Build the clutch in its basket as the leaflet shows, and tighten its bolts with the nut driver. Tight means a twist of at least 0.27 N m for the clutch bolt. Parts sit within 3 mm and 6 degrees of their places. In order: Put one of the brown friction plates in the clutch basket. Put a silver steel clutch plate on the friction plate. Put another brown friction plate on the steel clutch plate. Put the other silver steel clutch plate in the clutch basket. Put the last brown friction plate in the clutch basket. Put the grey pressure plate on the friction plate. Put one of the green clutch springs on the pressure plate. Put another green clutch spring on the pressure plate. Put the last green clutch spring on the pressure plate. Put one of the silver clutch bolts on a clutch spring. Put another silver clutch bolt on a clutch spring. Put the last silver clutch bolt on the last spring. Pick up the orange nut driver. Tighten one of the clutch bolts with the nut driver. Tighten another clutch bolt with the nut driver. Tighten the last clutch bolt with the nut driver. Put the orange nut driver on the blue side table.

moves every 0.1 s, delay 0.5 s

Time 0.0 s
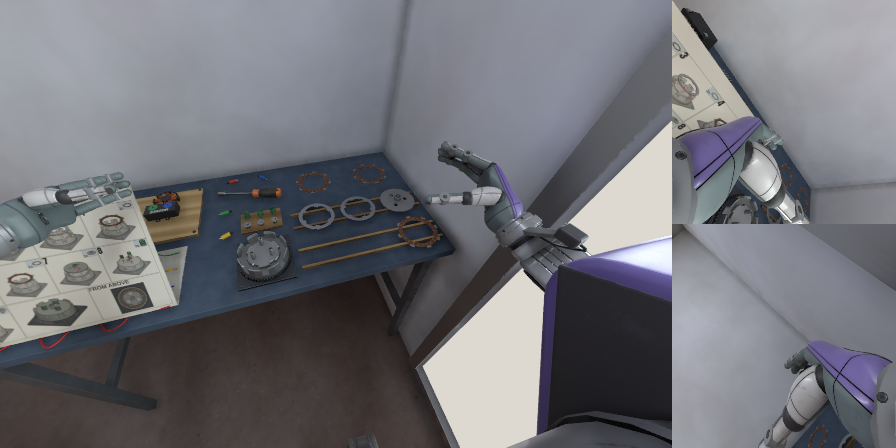C548 R546566339408497539538472588096t515488623i521606624m504606625r487607622e607580230 L405568333582505558554461426096t515512623i521394624m504394625r487393622e399588221

hold
Rm500498500
Ri498500500m500481499r500489501
Ri496500500m500456485r500458494
Ri495500500m502446462r502437467
Rm502461457r503451448
Ri498500500m502484471r502480459
Rr501497481
Rm500499494r500499493
Ri500499500m500500495r500500495 Lr500501500
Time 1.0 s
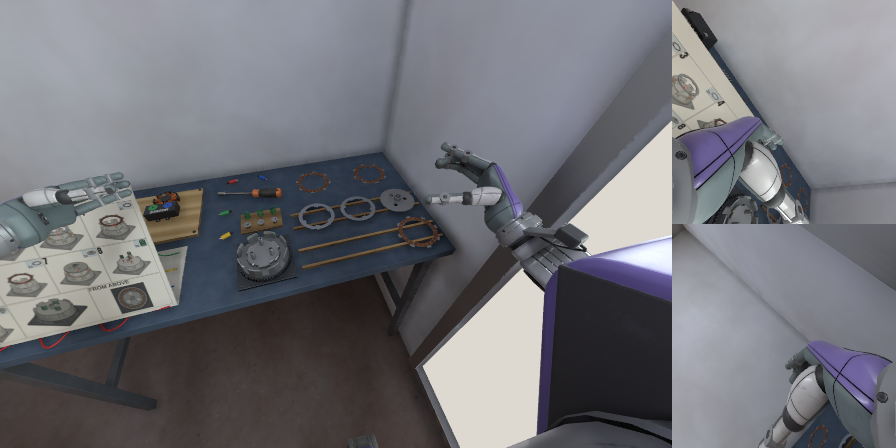C548 R546566339408497539538472588080t515488623i517606624m504560608r488560612e607580230 L405568333582505558554461426096t515512623i521394624m504394625r487393622e399588221

Rt500506501i500494501 L504503497502502504500t500494501i500506501m500506500r500506500
Rt500511501i500489501 L509508493504506510500t500489501i500511501m500512500r500512500
Rt500512501i500486498 L515513488507510517500t500488501i500512501m500512500r500512500
Rt500511499i500486492 L520516484509513522500t500494500i500504500m500501500r500506500
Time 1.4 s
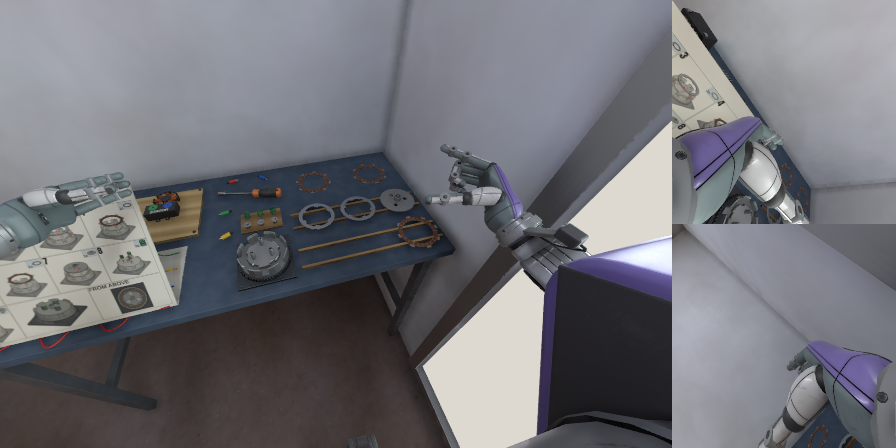C548 R546566339408497539538472588072t515488623i515605624m506544578r490539570e607580230 L405568333582505558554461426096t515512623i521394624m504394625r487393622e399588221

Rt500511493i500487484 L523518482510514524500t500487501i500506501m500503500r500505500
Rt500513485i500489486 L524518482510514525500t500498500i500502500m500503500r500503500
Rt500510485i501490492 L524518482510514525500t500499500i500503500m500505500r500503500
Rt501508489i501497497 L524518481510515525500i500501499m500504500
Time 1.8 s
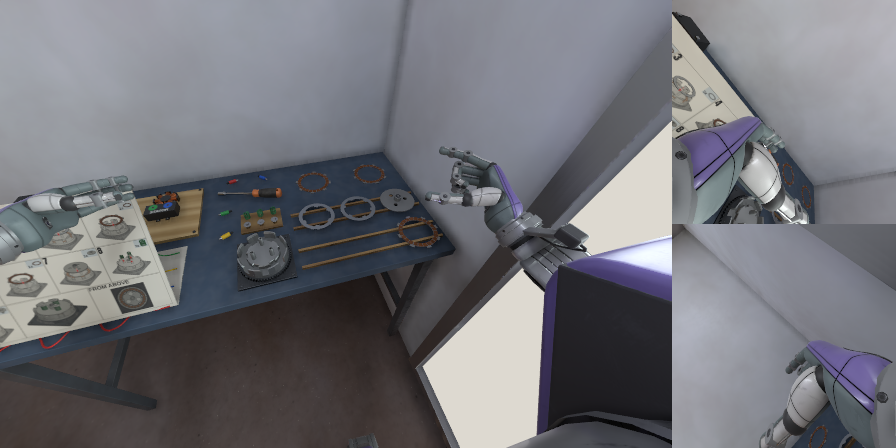C548 R546566339408497539538472588055t515498624i515593625m506544574r490540567e607580230 L409571330585513552553472420081t515502624i521405626m504405625r488405622e400589219

Rt501507495i501497499 L524518481510515525500t500485500i500506501m500504500
Rt500502498i500496500 L525519481510515525500t500500499i500501500m500502500
Rt500504499i500496500 L525519481510515525500t500491500i500506500m500504500
Rt500503500 L525519481510515525500t500507500i500497499m500499500
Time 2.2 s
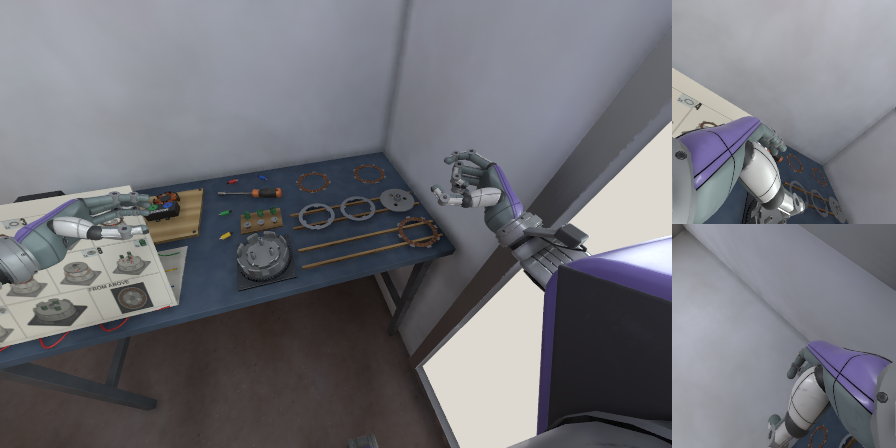C548 R546566339408497539538472588030t516514611i516576608m506544574r490540567e607580230 L418580322585537538541502409071t515495625i521410626m504408625r488409622e402590213

L526518481510514525500t500506500m500499500
Rt500499500i500498499r500500499 L526519481510514525500
Rt500505499i501493498m500500497r500500497 L526519480510515525500i500499500
Rt500501500i500499500m501500500r500501500 L526520480510515525500
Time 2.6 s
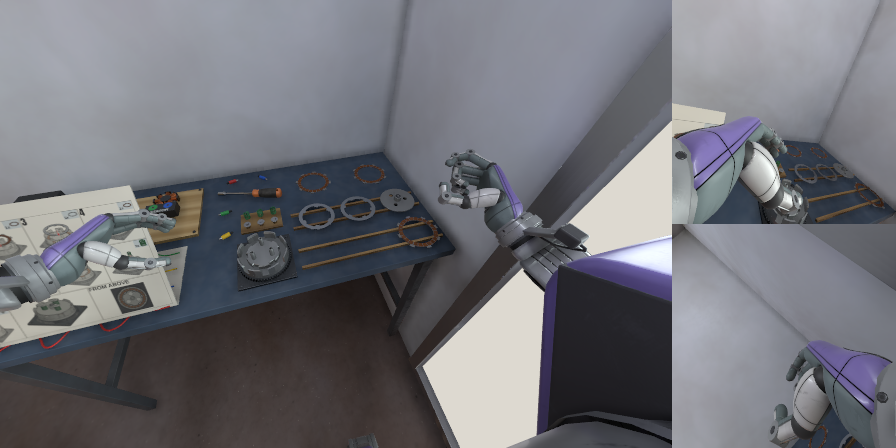C548 R546566339408497539538472588022t516520606i517571608m506544574r490540567e607580231 L428588314574561528516526405062t515490625i521414626m504412625r488410622e403591207

Ri500503501m500500501r500500501 L527520480510515525500
Ri499504501 L526519481510514524500
L522516483508512521500
L518514486507510517500
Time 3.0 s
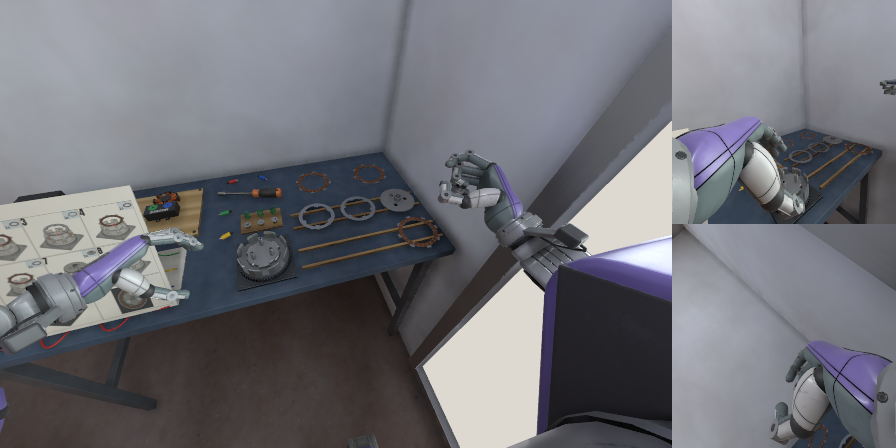C548 R546566339408497539538472588018t516523606i517568607m506544573r490540565e607580231 L438597306554580526485540409069t515495625i521411625m504411625r488410622e404590201

L511508491504506510500
L505504496502503504500
Le502502500
hold
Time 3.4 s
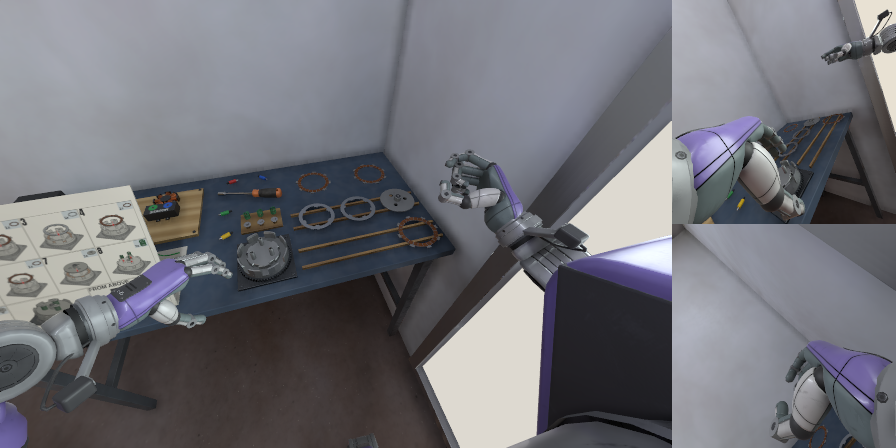C548 R546566339408497539538472588019t516523606i517570607m506544574r490540566e607580231 L448605298530591530454541421070t515496625i521411625m504411625r488410622e405589196

hold
hold
hold
hold
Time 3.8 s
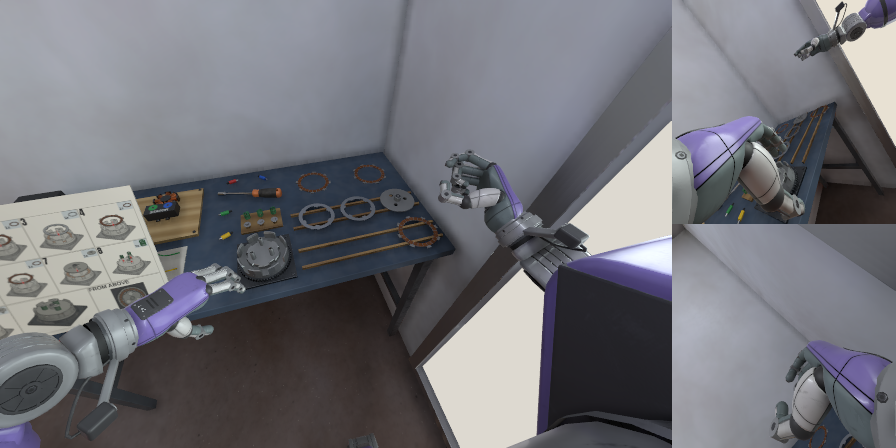C548 R547566339408497539538472588019t516523606i517570607m506544574r490540566e607580230 L450607295523592532445539426070t515496625i521411625m504411625r488410622e405589194

R501500501500501499500
R502501502501502498500
R503502504502504495500
R505504506502507493500
R507505508502509490500
R508508510502511487500
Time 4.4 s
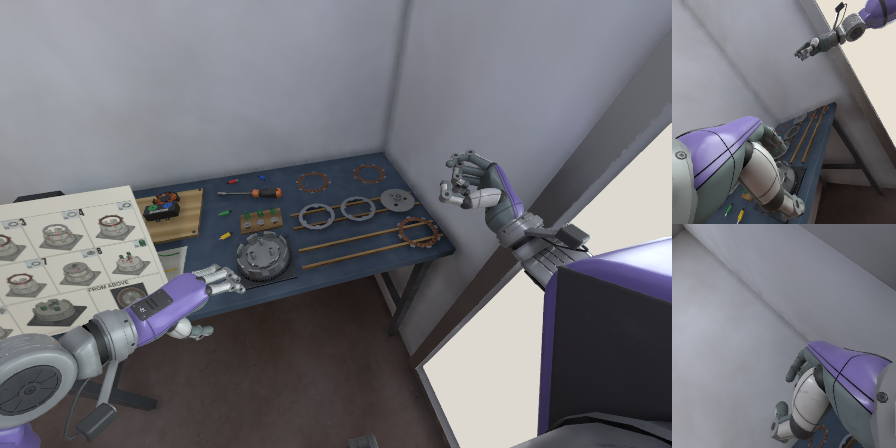C548 R547566339408497539538472588019t516523606i517570607m506544574r490540566e608580230 L450607295523592532445539426070t515496625i521411625m504411625r488410622e406589194

R509510511502512484500
R510512510501512482500e490510499
R511514510500512479500
R511518509498512477500e487513498
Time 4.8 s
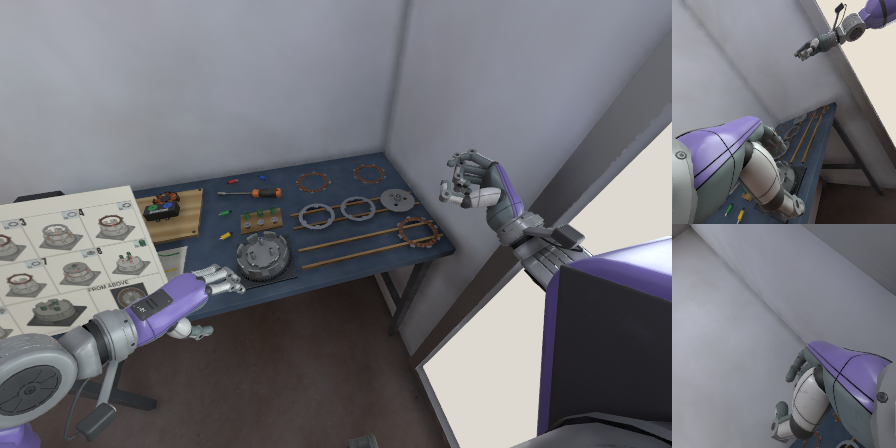C548 R548567341411503546542467584019t516523606i517570607m506544574r490540566e606582230 L450607295523592532446539426070t515496625i521411625m504411625r488410622e406589194

R510522508497511475500e486514499
R509522505496508474500e486513500
R507523502494505472500e485513500
R505524500493503471500e485513500
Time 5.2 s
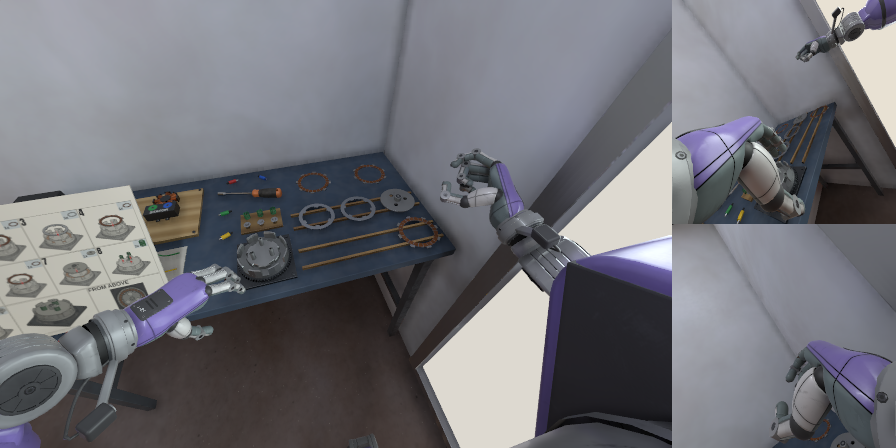C548 R553572346422521560546455576019t516523606i517570607m506544574r490540566e602586230 L450607296523592532445539426070t515496625i521411625m504411625r488410622e406589194

R502527498491500471500e484513503
R498529496490496471500e484513505
R494528494490492471500e483513506 L500499500
R491527492491489472500e484511507
